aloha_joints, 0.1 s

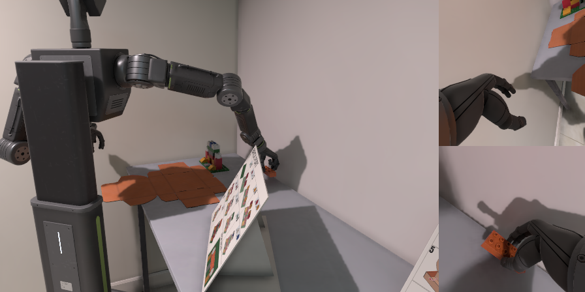R joints 70 63 -121 63 46 -33 102, 485 -592 54, 0 0 -100, 55 -83 0, 27, tips 12 18 105, 20 58 106, 5 58 105, -8 34 51, -17 33 46. L joints -25 13 -6 139 1 -77 14, 342 198 133, 0 0 -100, -100 0 0, 49, tips 13 -8 104, 20 -70 106, 5 -70 105, -8 -34 55, -18 -33 50. Torso joints 828. Base. Camera -958 -773 570, 93 26 -27, 27 -96 0
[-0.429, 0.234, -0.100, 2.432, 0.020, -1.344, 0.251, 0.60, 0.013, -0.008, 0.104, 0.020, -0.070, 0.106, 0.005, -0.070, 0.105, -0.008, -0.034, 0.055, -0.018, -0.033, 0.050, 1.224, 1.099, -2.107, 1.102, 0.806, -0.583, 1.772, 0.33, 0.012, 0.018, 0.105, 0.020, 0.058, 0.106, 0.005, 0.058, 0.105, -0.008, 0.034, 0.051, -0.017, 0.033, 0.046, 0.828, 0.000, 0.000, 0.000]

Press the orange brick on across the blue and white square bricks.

[-0.428, 0.235, -0.099, 2.430, 0.021, -1.344, 0.251, 0.61, 0.013, -0.009, 0.104, 0.020, -0.070, 0.106, 0.006, -0.070, 0.105, -0.009, -0.034, 0.055, -0.018, -0.033, 0.050, 1.337, 1.145, -2.069, 1.313, 0.769, -0.776, 1.771, 0.15, 0.014, 0.034, 0.101, 0.019, 0.049, 0.103, 0.005, 0.053, 0.103, -0.008, 0.034, 0.050, -0.017, 0.033, 0.045, 0.828, 0.000, 0.000, 0.000]
